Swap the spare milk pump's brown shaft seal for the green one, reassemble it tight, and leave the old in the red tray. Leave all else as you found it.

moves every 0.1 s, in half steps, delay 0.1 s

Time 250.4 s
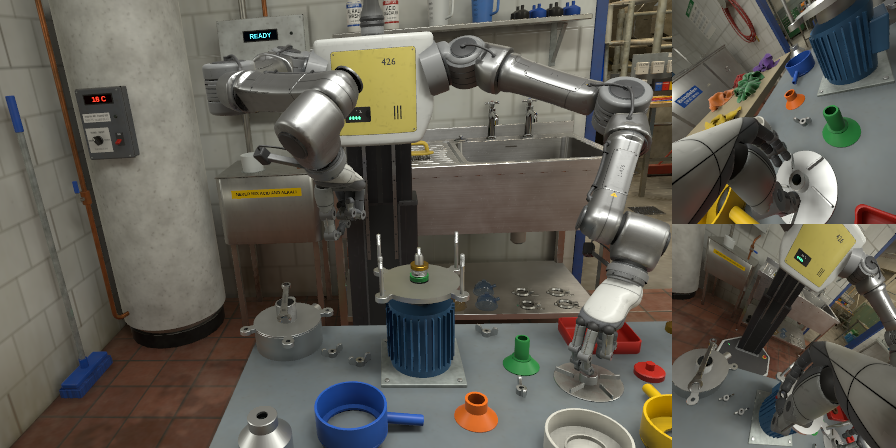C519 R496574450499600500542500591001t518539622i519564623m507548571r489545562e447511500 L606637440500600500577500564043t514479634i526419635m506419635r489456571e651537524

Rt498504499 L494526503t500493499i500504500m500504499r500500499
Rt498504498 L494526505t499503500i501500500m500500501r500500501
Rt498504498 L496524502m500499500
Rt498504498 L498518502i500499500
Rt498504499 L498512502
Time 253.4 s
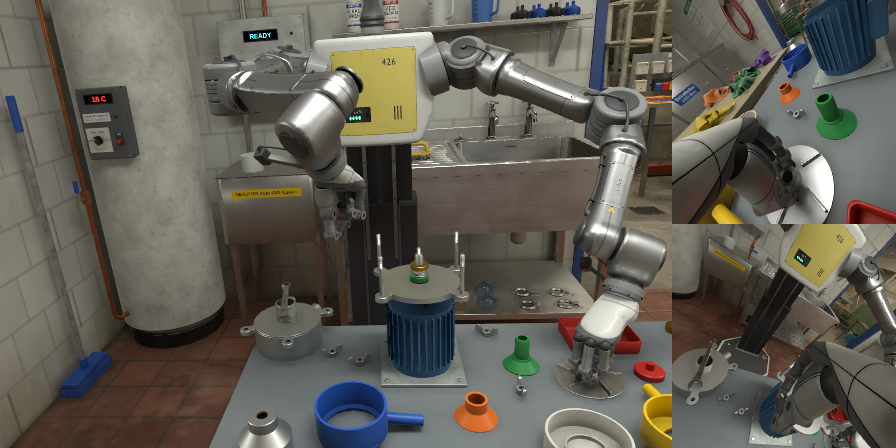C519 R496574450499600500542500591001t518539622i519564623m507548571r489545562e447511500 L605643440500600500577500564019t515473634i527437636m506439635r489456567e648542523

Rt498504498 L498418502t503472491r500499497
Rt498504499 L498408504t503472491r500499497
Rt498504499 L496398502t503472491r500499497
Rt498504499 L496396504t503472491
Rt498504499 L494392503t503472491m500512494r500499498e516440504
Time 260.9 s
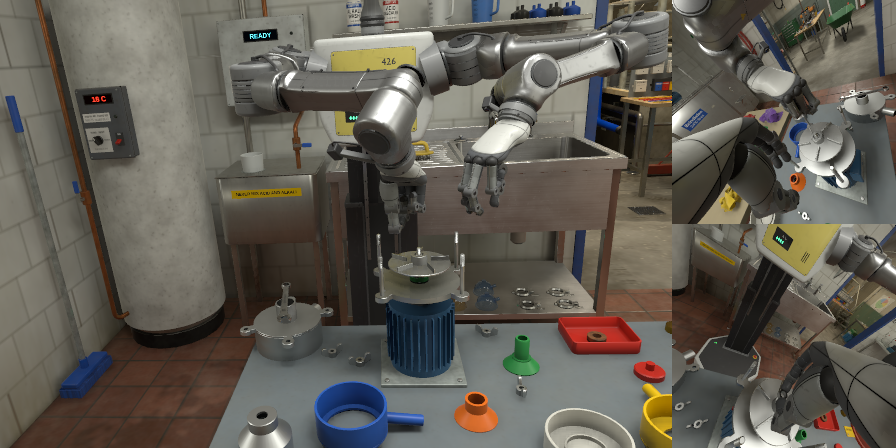C519 R525577460500600500542500591001t518539622i519564623m507548571r489545562e460512499 L564566463500600500577500564039t514477634i525422635m507422635r489457572e656503525

R536546515t498507497i501493497 L549488503
R513532507t498508497i501492497r500501499 L522494502
R502518504t498505498i501495498m500500499
Rt498503499i501497499
Rt498503499m500500501r500499501
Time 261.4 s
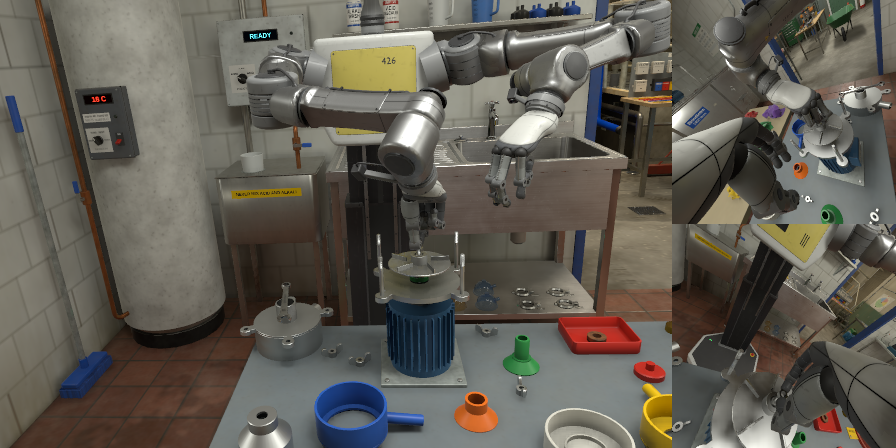C519 R532586462500600500543500590001t518539622i519564623m507549568r489547561e467518499 L574564463500600500577500564039t514477634i525422635m507422635r489457572e662498533

Rt498504499
Rt498504499
Rt498504499m500500501
Rt498504499r500500501
Rt498504499
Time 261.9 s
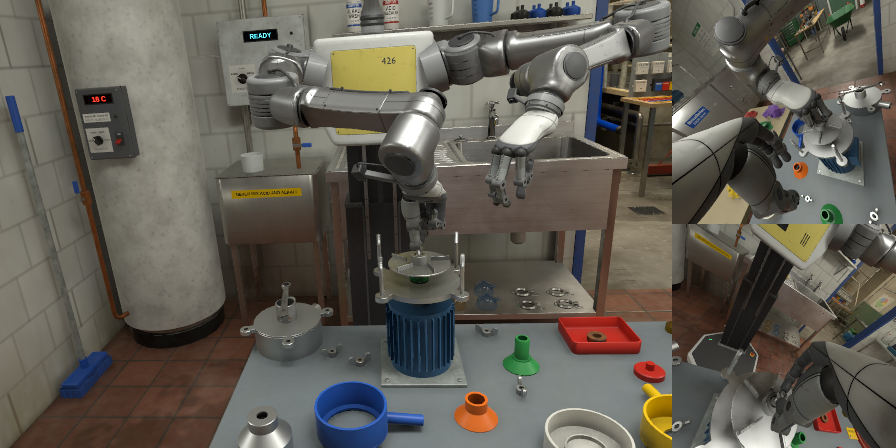C519 R533586462500600500543500590001t518539622i519564623m507548570r489546562e467518499 L574564463500600501577500564039t514477634i525422635m507422635r489457572e662498533

R496500504t498504498
R498502504t498504498
R498504504t498504498
R498506504t498504499
R498508504t498504499
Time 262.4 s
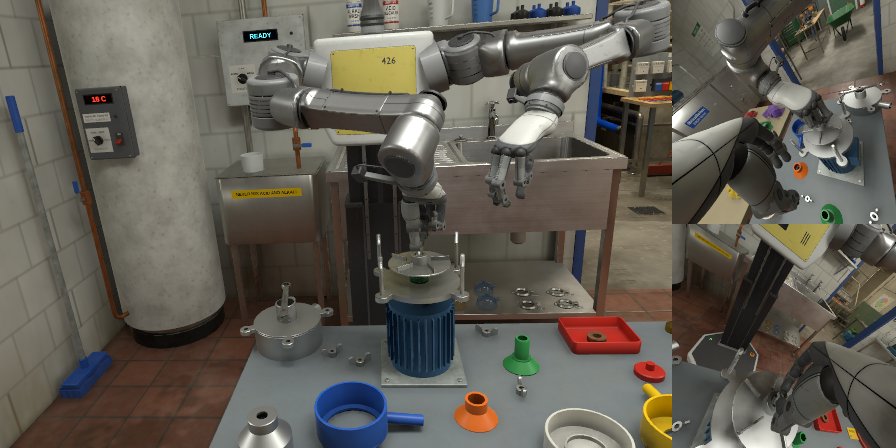C519 R533586462500600500543500590001t518539622i519564623m507548570r489546563e468519499 L574564463500600501577500564039t514477634i525422635m507422635r489457572e662498533

R498508502t498504499
R498508502t498504499
R496508504t498504499
R496506504t498504499
R496504504t498505499
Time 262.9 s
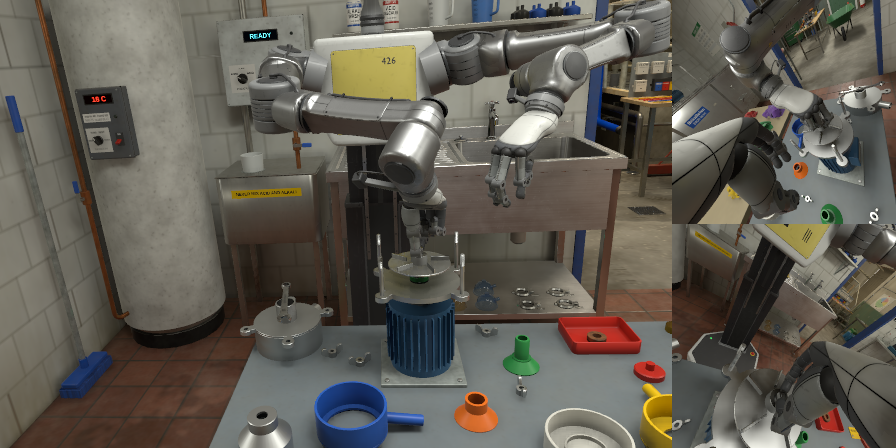C519 R533589462500600500543500590002t518538622i519564623m507548570r489546563e468520500 L574564463500600501577500564039t514477634i525422635m507422635r489457572e662498533

Rt499505498
Rt499506498i500496498
Rt499507498i500495498m500500499r500500499
Rt499508498r500500498
Rt499509497i501494497m500500498
Rt499509497r500501499 Lt500504501i500495502m500504498
Rt499508497 Lt498513502i497485503m499518486
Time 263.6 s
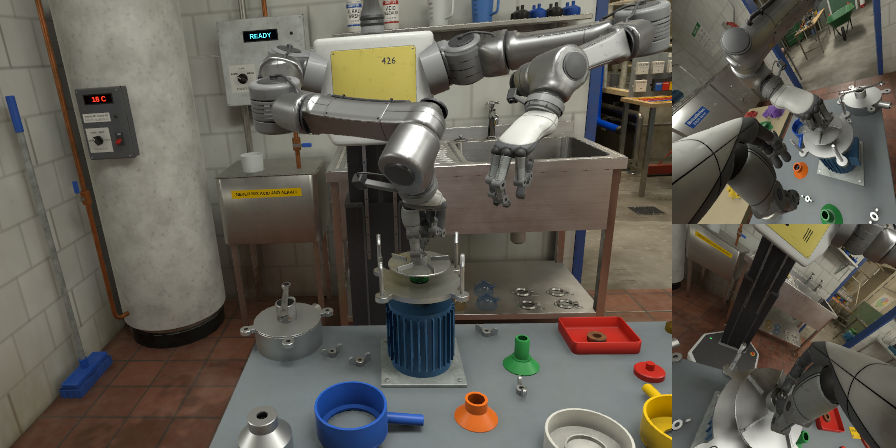C519 R533589462500600500543500591001t518539622i519563623m507549568r489546561e468520500 L574564463500600501577500564039t514477634i525421635m507422635r489457572e662498533

Rt499508498 Lt496523501i496474501m499529467
Rt499508498i501494498 Lt496524499i494477498m500525457
Rt499508498 Lt497520497i494483496m501512465
Rt499508498 Li495492497
Rt499508497 Lm501501493
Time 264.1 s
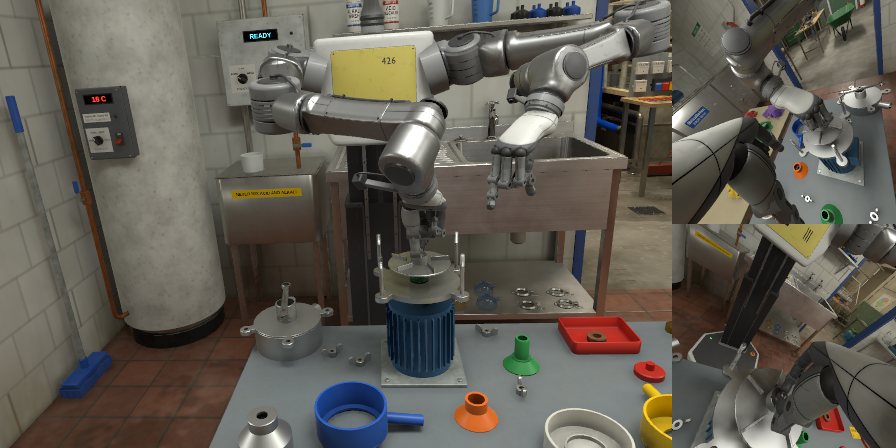C519 R533589462500600500543500591001t518539622i519563623m507548568r489547561e468520500 L574564463500600501577500564067t509507634i518393636m506453587r489457572e662498533

Rt499508497 Lm500500495
Rt499509497 Lt501497501i500501500
R496498504t499510497i501493497 Lt501493501i500504501
R496498504498502500500t499510497 Lt502490501i500507500
R496498504498504500500t499510497 Lt502489500i500506499
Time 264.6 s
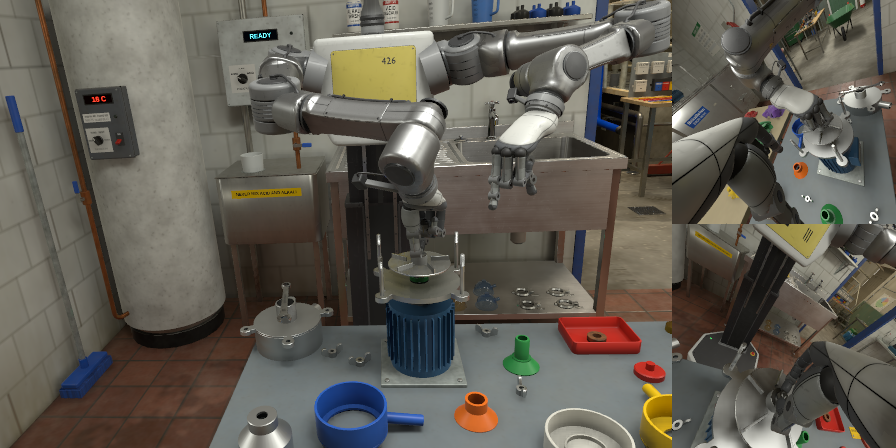C519 R533589462500600500543500590001t518539622i519563623m507548568r489547561e468520500 L574564463500600501577500564064t510505634i516396637m506453580r489457572e662498533

R496498504500506500500t499510497 Lt502491500i500505499
R496498504500508500500t499510497 Lt502491497i500506499
R496498504500518498500t499510497 Lt502491494i500508496
R496498502500552498500t499510496e444496499 Lt503490491i500510492
R494498503500588500500t499510496 L496498504t503491491i500509490
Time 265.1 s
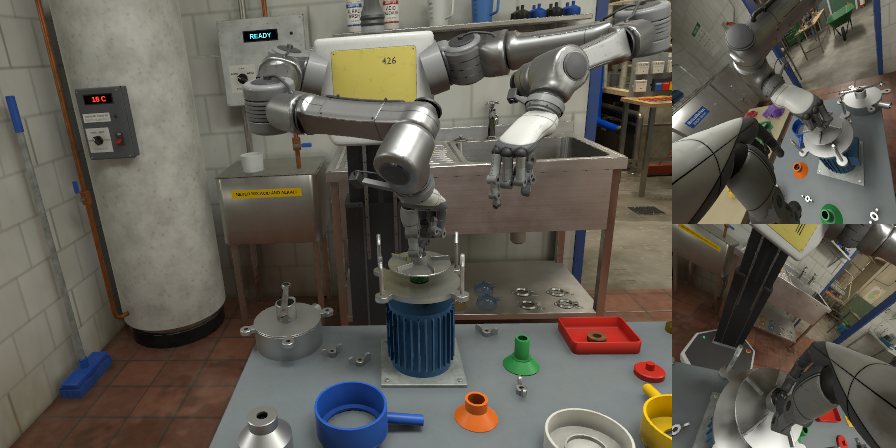C519 R533589462500600500553500585001t518539622i519563623m507548568r489547561e465521500 L574564463500600501577500564041t513488630i516409633m506453580r489457572e662498533

R494498503500610500500t499510497e381480511 Lt502490494i500509492
R494498503500614498500t499509497 Lt502491497i501509496
R494498503498600496500t499509497 Li501510499
R496498504498586496500t499509497e451428509 Li501510500
R498498502498578496500t499509497 Lt500498500i500506500
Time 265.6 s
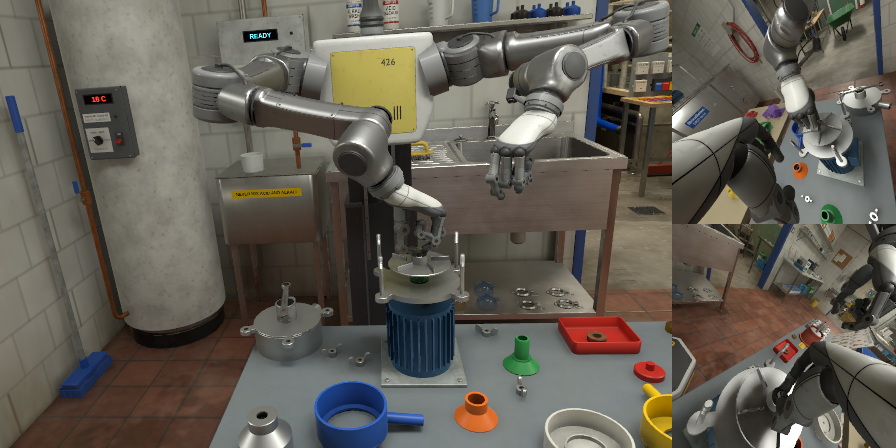C519 R532589462499600500599501513000t518539622i519563623m507548568r489547561e440513502 L573564463500600500577500564020t515475622i517424624m506453580r489457572e662498533

R496498502500572498500t499509497e492424505 Lt500497500i500505500
R499498506500564498500t499509497e475496508
R499498508500560498500t499509497e457570512 Lt501495500e497506494
R499500506500566496500t499509496e459602514 Lt501495500
R498500504498586498500t499510496 Lt500499500i500503499e498494496
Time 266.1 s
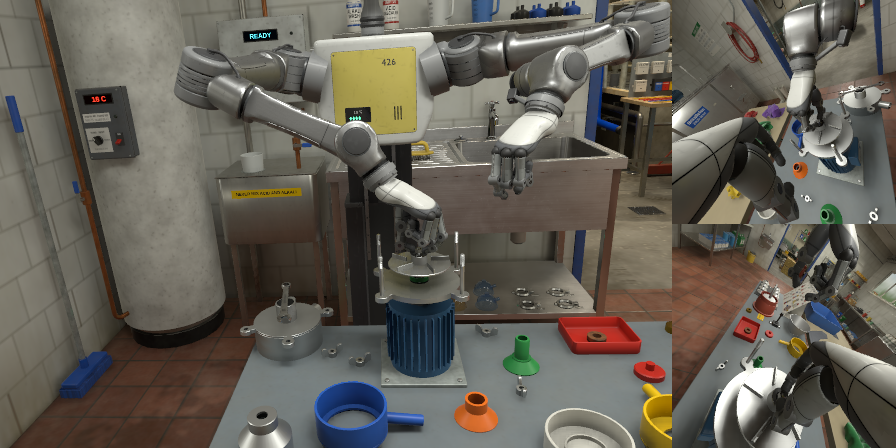C519 R531589462499600501589501455001t518539622i519564623m507548568r489547561e433506504 L574564463500600501577500564013t516471622i518430624m506454580r489457572e662499533

R498498504498604500500t499509496 Lt500497499i501506498m500499499r500500499
R498498504498614500500t498509497 Lt500498500i500501500m500499500r500500499
R500498504498616498500t498509497 Li500499500r500499500
R500498504498616500500t498509497e585554488 Lm500500501r500500501
R500498502498602502500t498509496
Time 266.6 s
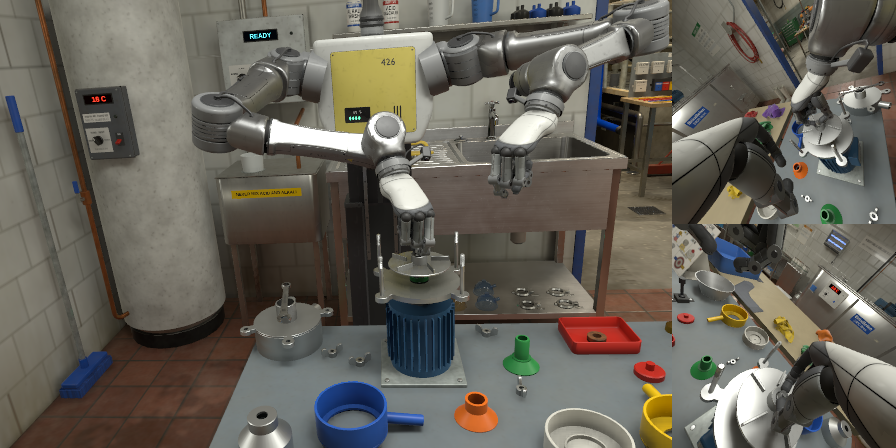C519 R531589462502600500517500402001t518539622i519563623m507548568r489547561e436528505 L574564463500600501577500564009t517467622i518431624m507453580r489456571e662498533

R500498502498560504500t498510496
R498498502t498510496
R496498502500504502500t498510497
Rt498510497
Rt498510497
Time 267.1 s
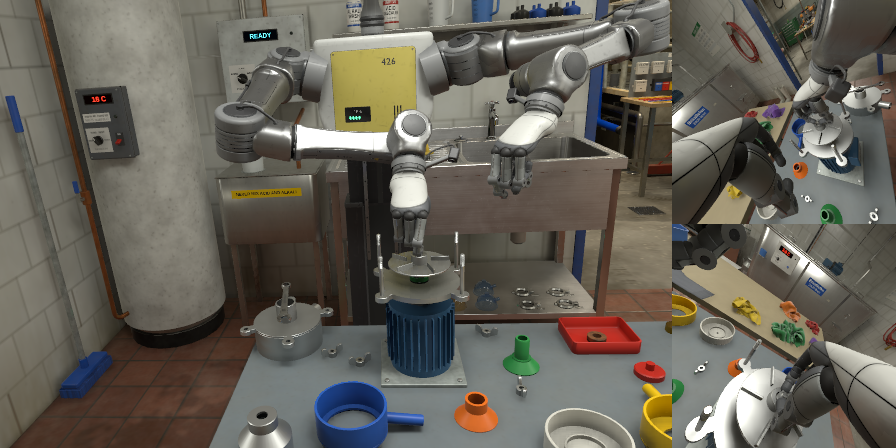C519 R531589462501600499480500402001t518539622i519563623m507548568r489547561e448533504 L574564463500600501577500564009t517467622i518431624m507453580r489457572e661498533

Rt499506498i501496498
R498498502500498500500t500501500i500499500
R498498502500496500500t500499500i500501500
R498498500500496500500
R498498502500496500500t500499500
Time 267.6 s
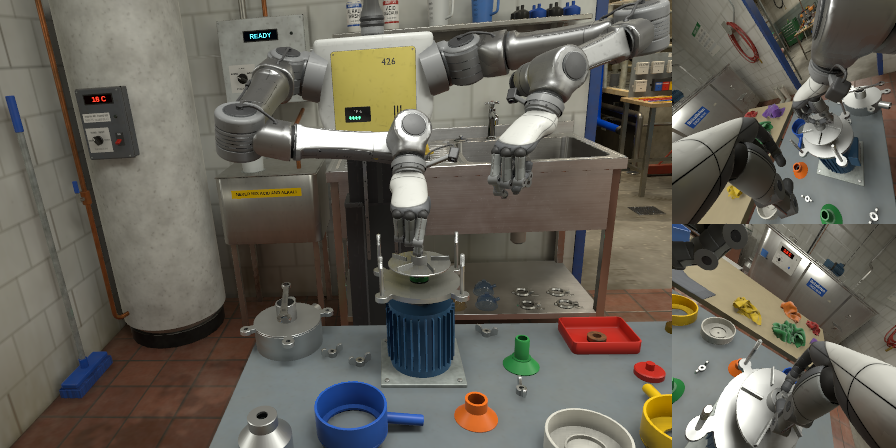C519 R531589462500600500482500402003t517537623i519564623m507548568r489547561e447533504 L574564463500600501577500564009t517467622i518431624m507453580r489457572e661498533

R498498502500492500500i500501500
R498498502500476500500t500497500i500503500e482484500
R498500500500436500500
R498500500500398500500t500497499i500501500
R496498502500378500500e417450514
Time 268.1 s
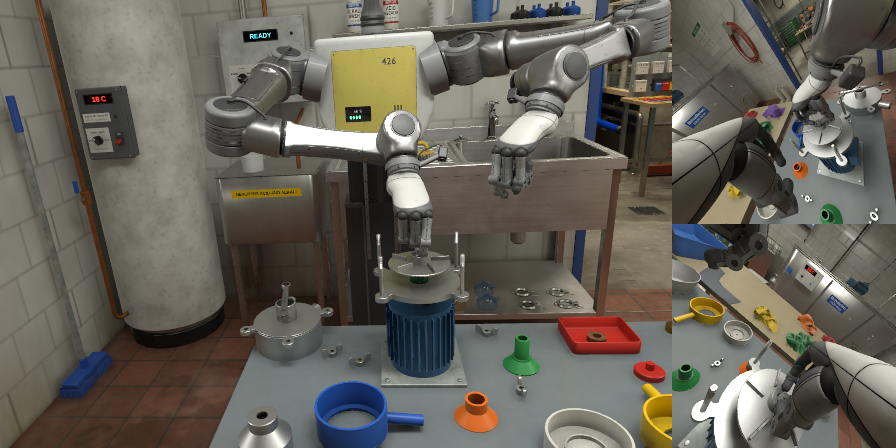C519 R532589462500600500513500401006t517535622i519567623m507548568r489547561e443530504 L574564463500600501577500564009t517467622i518431624m507453580r489457572e661497533

R496498502500378498500
R498498502502390498500t500500501
R500498504502400498500i500498499e503404490
R500498504502412498500i500497499
R496496500500426498500i500496498
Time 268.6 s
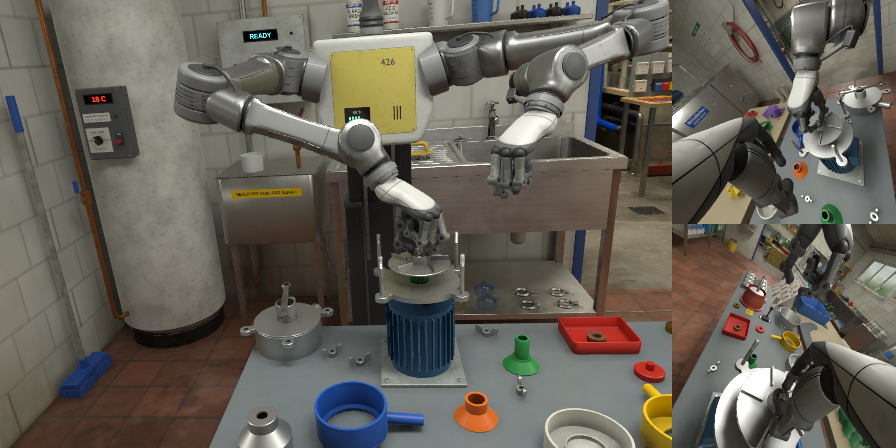C519 R532590462499600500590501455008t517534622i518569624m507548568r489547561e431512505 L574565463500600501577500564009t517467622i518431624m507453580r489457572e662498533

R496496496500436498500t500499501e529482491
R498498500500436498500
R498500504502424500500t500499500i500499500m500499502r500499502
R499498506500408500500i500501501m500499503
R503498506500394500500r500499502
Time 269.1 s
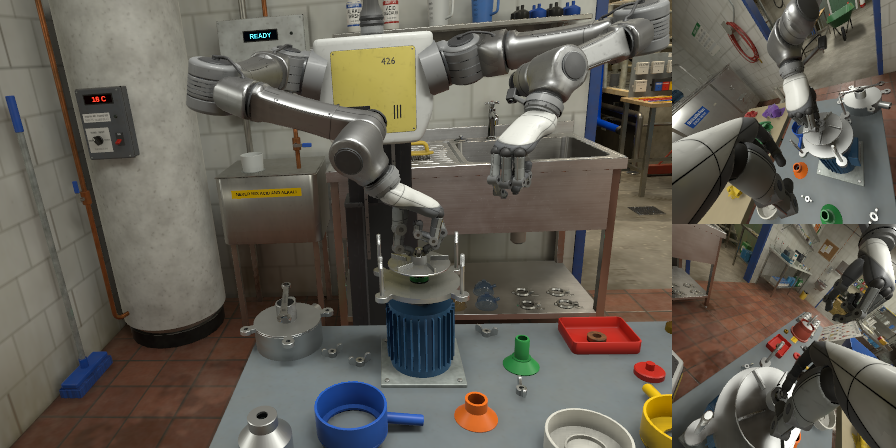C519 R532589461500600499599500517007t517534622i518567623m507548569r489546562e438509502 L573564463500600501577500564009t517467622i518431624m507453580r489457572e661497533

R503498506500384500500e625544480
R503498506502376502500
R501498506500376504500
R499498506500392504500e649504508
R497498506500438504500
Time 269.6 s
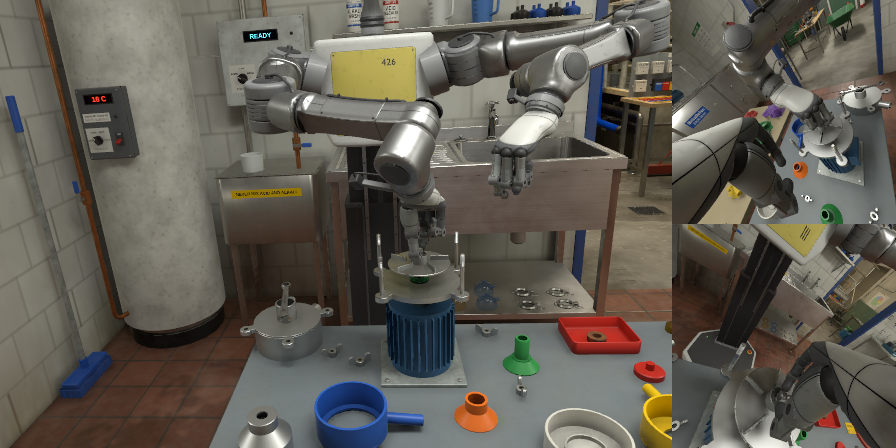C519 R533589462502600500536499593007t517533622i519567623m507547571r489546563e466520500 L574564463500600501577500564009t517467622i518431624m507453580r489457572e662498533

hold
Ri500501500m500500504r500499503
R494498503498500502500r500499504
hold
hold
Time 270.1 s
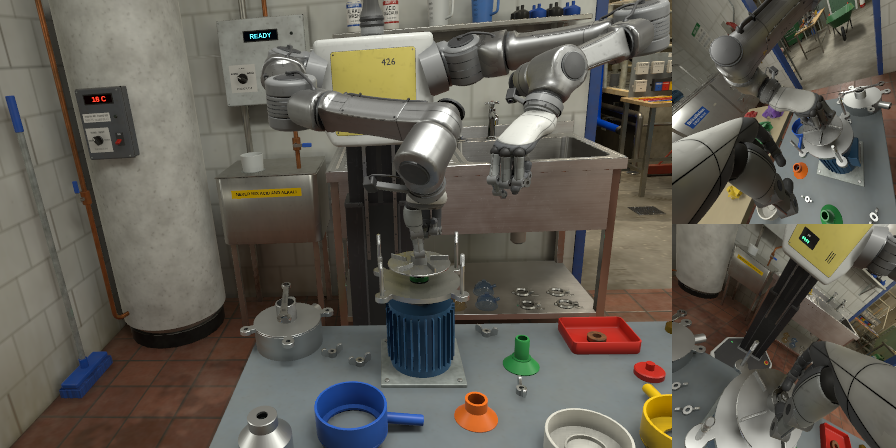C519 R532589462501600500519500598008t517533622i519567623m507547574r489545566e476520500 L573564463500600501577500564009t517467622i518431624m507453580r489457572e661498533

hold
Rt500501500i499500501m499500506r500499505
R498498502500502500500t501505500i500497501
R498498502500504500500i500496501
R498500504498506500500t501505500i501495500m500500501
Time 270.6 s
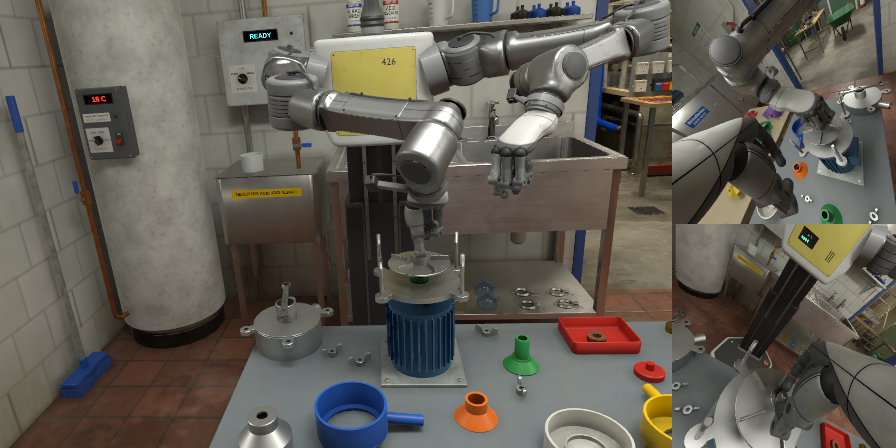C519 R533589462500600500520500598005t517536622i518566624m506547580r489544571e476519500 L574564463500600501577500564009t517467622i518431624m507453580r489457572e661498533

R496500504498508500500t501505500i501495500
R496500502500518500500t500501500i500499500
R496500500500556500500t500505498i500497498m500500499r500500499e443502497
R496502500498596498500t501508496i501493496m500500497r500500497
R492500501498620498500t501511496i501491496m500500496e358492504
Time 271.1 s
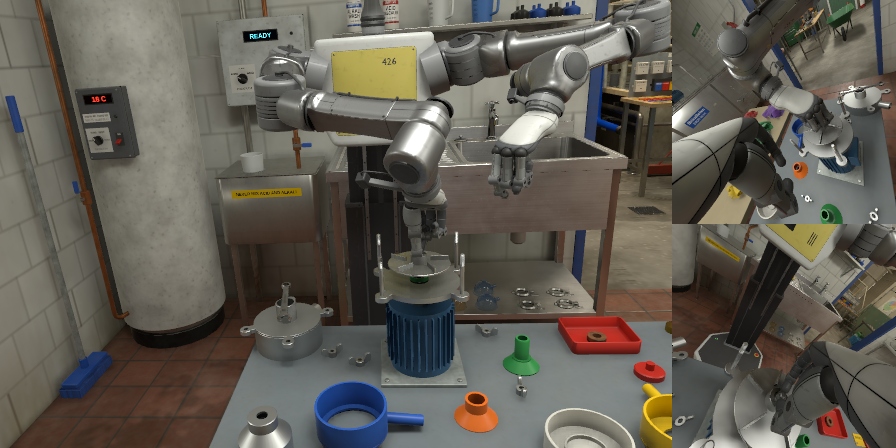C519 R533589462499600499546501589001t518538622i519564623m507547579r489544571e470519500 L574564463500600501577500564009t517467622i518431624m507453580r489457572e661498533

R492498503500624496500t501510497r500500497e362476511
R494498503500616496500t500509497m500500497r500500497e389462515
R496498502500606496500t501509497m500500497r500500497
R498498504500592496500t501509497m500500497r500500497e457420510
R498498504500574496500t501509497m500500497r500501497
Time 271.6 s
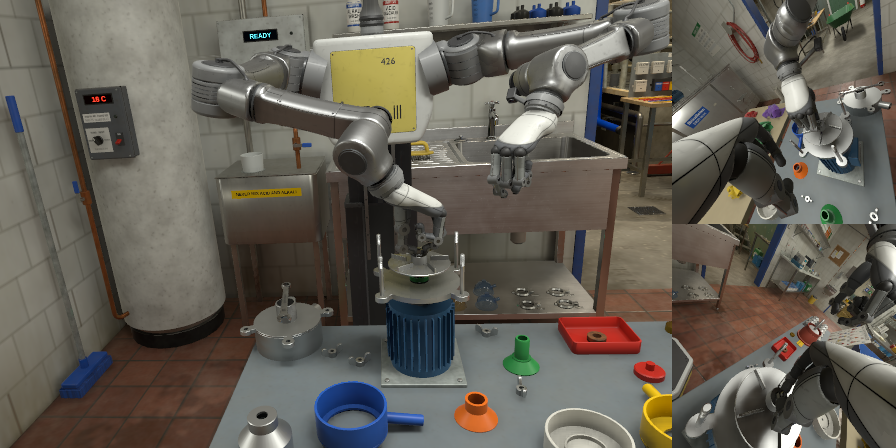C519 R532589461498600500600502509000t518539622i519563623m507547574r489544566e440511502 L574564463500600501577500564009t517467622i518431624m507453580r489457572e662497533

R496498504500562498500e498432504
R499500506500556498500t501509496m500500497r500501497e480502506
R499500508500560498500e451586513 Le498504496
R499500508498582498500t501510496m500501497r500501497e450648519
R496500504498606498500e481642516
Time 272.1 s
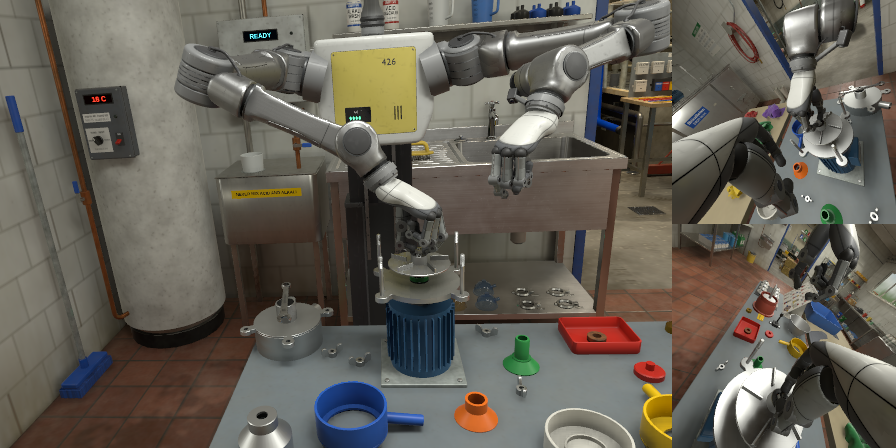C519 R532589462499600501589501454000t518538622i519562623m507547570r489545562e434505504 L574564463500600501577500564009t517467622i518431624m507453580r489457572e661497533

R496500504498622498500
R500500504498624500500
R500498504498626500500e585560488
R500498504498618502500
R498498504498576502500
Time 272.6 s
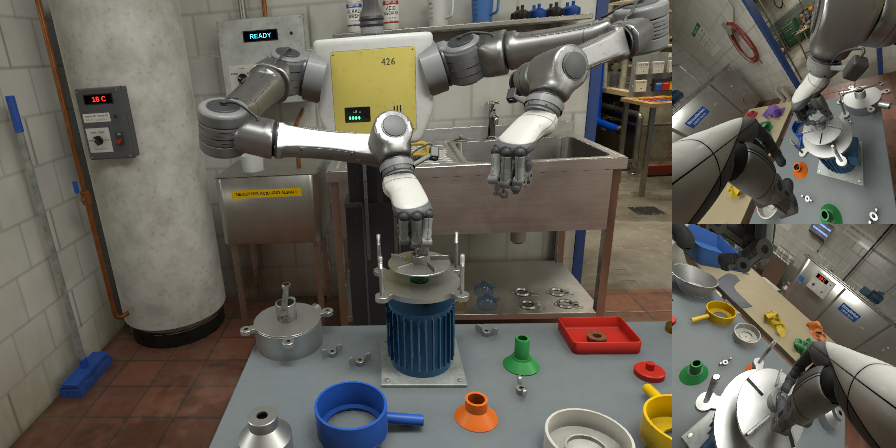C519 R531589462501600500504500400001t518539622i519563623m507548568r489546560e439530505 L574564463500600501577500564009t517467622i518431624m507453580r489457572e662497533

R498498504498532504500
hold
hold
R498498502502498502500t500507498i501494498r500501500
R498498502502496500500t500502499i500498499r500501500
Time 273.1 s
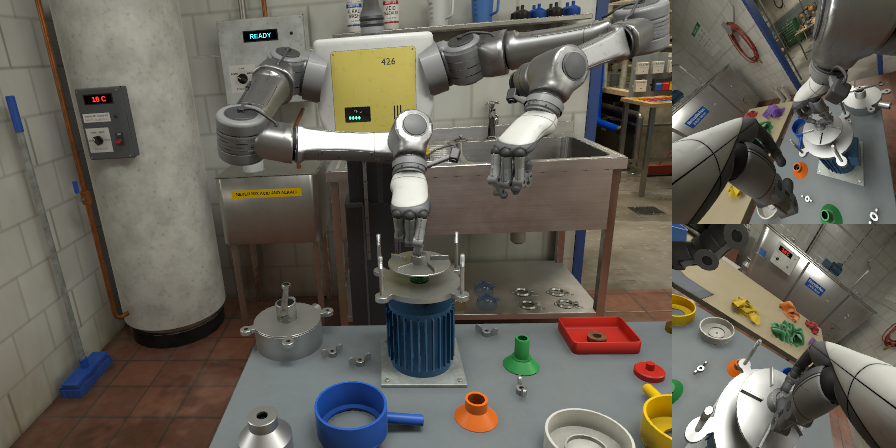C519 R531589462500600499480499402001t518539622i519563623m507548568r489546560e448534504 L573564463500600501577500564009t517467622i518431624m507453580r489457572e661497533

R498498502500496500500t500499500i500501500r500499500
R498500502500496500500r500499500
R498500502500492500500t500499500i500501500
R498498502500482500500i500501500e486488499
R498498502500444500500t500497500i500503500
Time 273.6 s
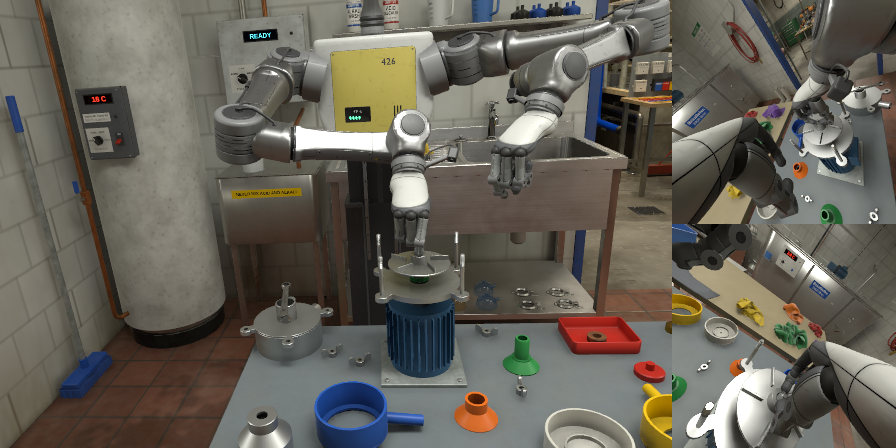C519 R532589462500600500486500401003t517537622i519564623m507548568r489545560e447534504 L574564463500600501577500564009t517467622i518431624m507453580r489457572e661497533

R498500500500404500500i499504500e425462509
R496500500500382500500
R496498502502378498500
R496498502502388498500e462426502
R498498502502400498500i500499500e495402490
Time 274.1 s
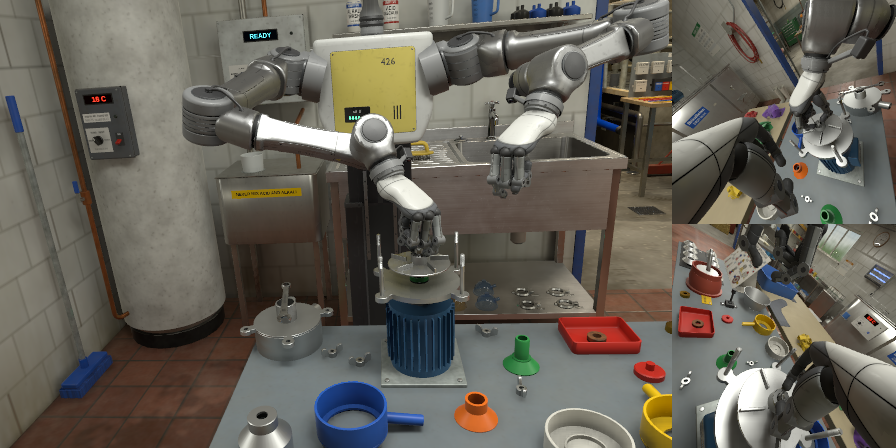C519 R532589462499600500567501426008t517535622i518569623m507548568r489545560e432524506 L573564463500600501577500564009t517467622i518431624m507453580r489457572e661497533

R498498500500410498500e529382483 Le498504496
R498498498500424498500i501497499
R496496496500436498500t499498501
R498498500500440498500i500499500
R498498504502432500500e523560492
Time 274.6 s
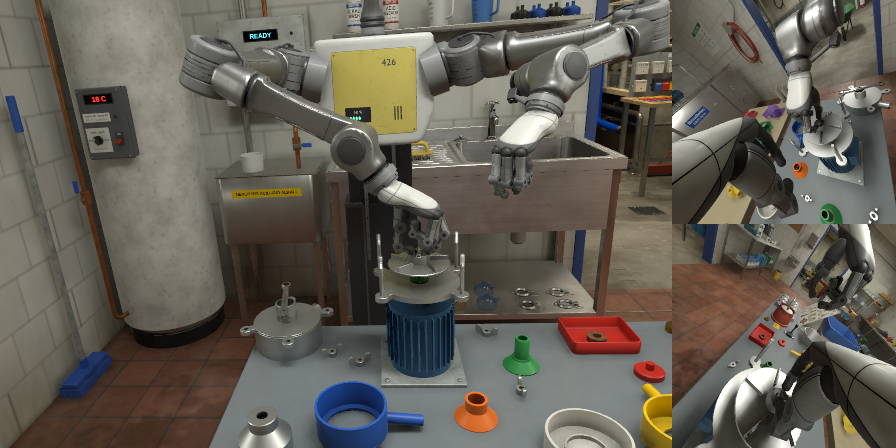C519 R532589462499600499599501486007t517534622i519568623m507548568r489545560e437501503 L574564463500600501577500564009t517467622i518431624m507453580r489457572e662497533

R498498504502414500500
R501498506502396500500
R501498506500384500500e611558483
R501498506500378502500
R501498506500376502500i500498499
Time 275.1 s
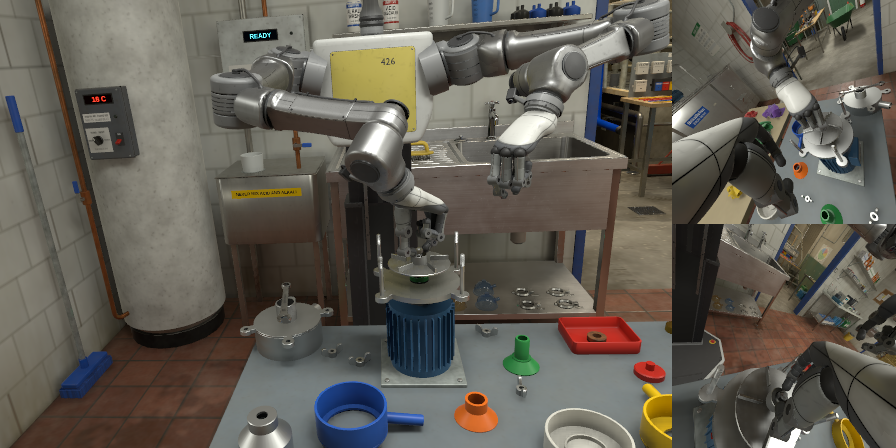C519 R532589462501600499576500565009t517534622i518569624m507548568r489545560e450517500 L574564463500600501577500564009t517467622i518431624m507453580r489457572e662497533

R499500506500384504500e659510505
R496498504500424504500
hold
Ri500501500m500499504r500499504
Rm500499505r500499505
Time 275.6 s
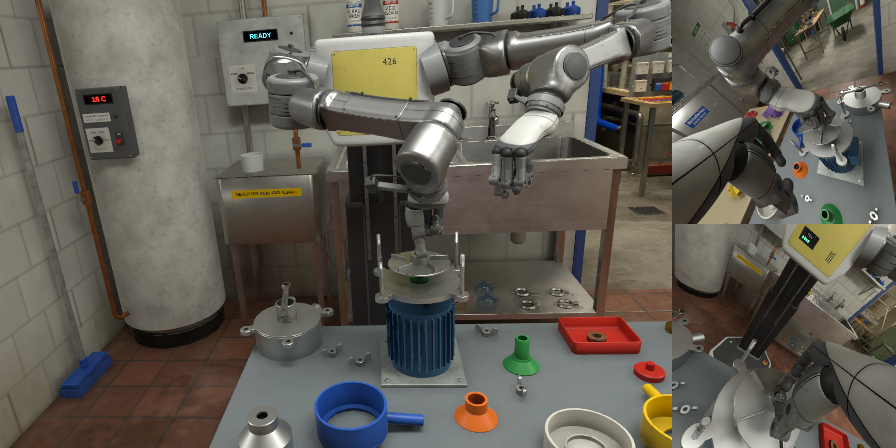C519 R533589462501600500520499598007t517534622i518567623m507548568r489545560e476519500 L574564463500600501577500564009t517467622i518431624m507453580r489457572e661497533

R496498504
hold
Rt500503500i500498501m500500508r500499507
Rt501505500i500496501
R498498502498502500500
